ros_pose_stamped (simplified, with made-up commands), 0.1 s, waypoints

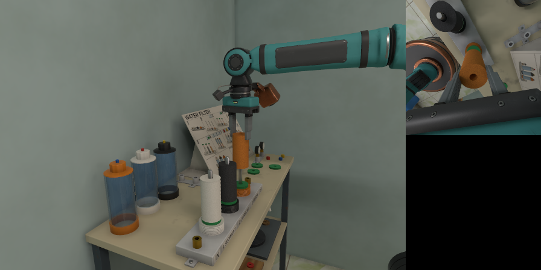R 558 135 228, 0 0 -100, 100 -8 0, 48. Camera 119 827 421, 64 -74 -23, -76 -65 -3
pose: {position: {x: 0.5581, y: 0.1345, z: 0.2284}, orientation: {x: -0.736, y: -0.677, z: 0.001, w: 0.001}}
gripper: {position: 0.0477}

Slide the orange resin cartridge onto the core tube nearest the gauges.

pose: {position: {x: 0.5585, y: 0.1342, z: 0.1745}, orientation: {x: -0.736, y: -0.677, z: 0.001, w: 0.000}}
gripper: {position: 0.0379}
